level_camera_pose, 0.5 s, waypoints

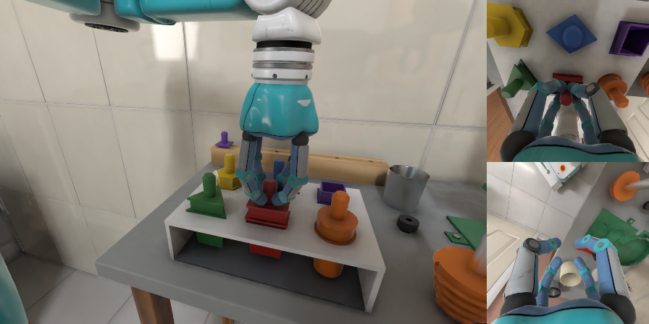R 360 17 22, 0 100 1, 57 -1 82, 32, tips 0 -23 123, 23 0 123, 0 23 123, -23 0 123. L 34 139 238, -3 100 -2, 84 3 55, 9, tips 0 8 123, 11 0 122, 0 -15 123, -12 0 122. Base. Head 44 23. Camera 245, 0 39 92, 100 0 0
R590504255500600501557499582032t500500500i500500500m500500500r500500500 L509535309497600498584503555009t500500500i500500500m500500500r500500500 B500500500 E500500

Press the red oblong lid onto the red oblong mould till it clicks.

R590504255500600501557499582033t500500499 L509536309497600498584503555013t500503500i503500501m500498500r498500500
